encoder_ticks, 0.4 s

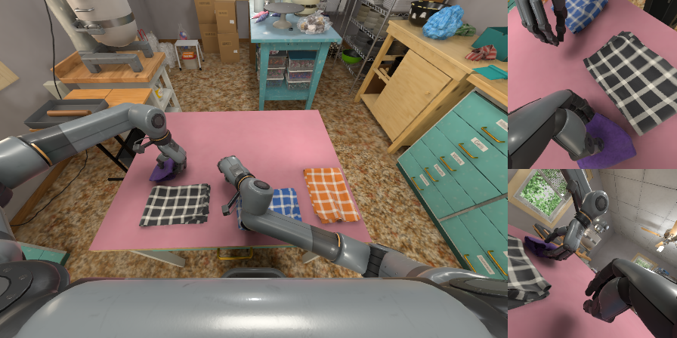R joints 16 24 -63 113 -28 -47 57, 476 104 180, 44 27 -85, 72 46 52, 6, tips 17 35 123, 25 59 125, 6 58 125, -14 59 121. L joints 51 72 -63 85 -93 76 116, 511 331 160, -5 57 -82, -5 82 58, 30, tips 17 -24 124, 26 -70 125, 6 -70 125, -15 -70 121. Torso joints 635. Base. Head 0 54. Camera 123 0 695, 58 0 -81, 0 -100 0
2226,2322,1329,3328,1732,1511,2701,6,17,35,123,25,59,125,6,58,125,-14,59,121,2632,2869,1336,3012,995,2908,3372,30,17,-24,124,26,-70,125,6,-70,125,-15,-70,121,635,0,0,2048,2047,2666

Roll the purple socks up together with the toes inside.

2226,2322,1329,3328,1732,1511,2701,7,17,35,123,24,58,125,6,58,125,-14,59,121,2609,2886,1352,3006,1034,2888,3329,41,17,-17,124,26,-76,125,6,-77,125,-15,-77,121,635,0,0,2048,2047,2664
